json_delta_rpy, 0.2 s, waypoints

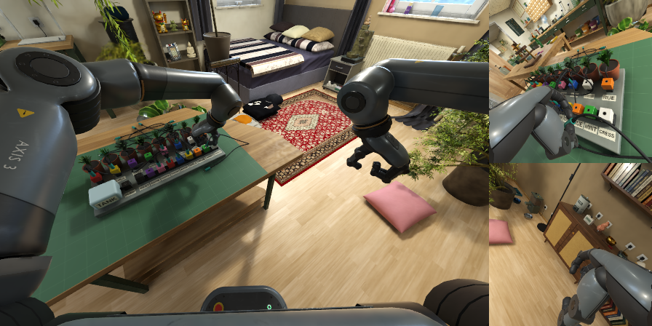R 392 -338 193, 0 -1 -100, -57 -82 1, 28, tips 17 16 107, 27 77 109, 6 44 74, -13 41 66. L 625 132 98, 2 -2 -100, -14 -99 2, 0, tips 17 -34 107, 25 -56 108, 6 -45 63, -14 -43 56. Base. Head -1 47. Camera 130 -2 528, 68 -2 -74, -3 -100 0

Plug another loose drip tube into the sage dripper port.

{"right": {"position": {"x": -0.1, "y": 0.1, "z": 0.1}, "thumb": {"thumb_x": 0.5, "thumb_y": -0.5, "thumb_z": -0.1}, "index": {"index_x": -0.3, "index_y": -0.5, "index_z": -0.1}, "middle": {"middle_x": 0.0, "middle_y": 0.0, "middle_z": 0.1}, "ring": {"ring_x": 0.0, "ring_y": 0.0, "ring_z": 0.1}}, "left": {"position": {"x": 15.0, "y": 4.9, "z": 10.3}, "rotation": {"roll": -2.9, "pitch": -6.3, "yaw": 5.1}, "thumb": {"thumb_x": 2.0, "thumb_y": -5.7, "thumb_z": -2.0}, "index": {"index_x": -1.0, "index_y": 7.0, "index_z": -4.8}, "middle": {"middle_x": 0.0, "middle_y": 0.0, "middle_z": -0.1}, "ring": {"ring_x": 0.1, "ring_y": 0.0, "ring_z": -0.1}}, "base": {"forward": -0.1, "left": 0.0, "turn_left": 0.0}}
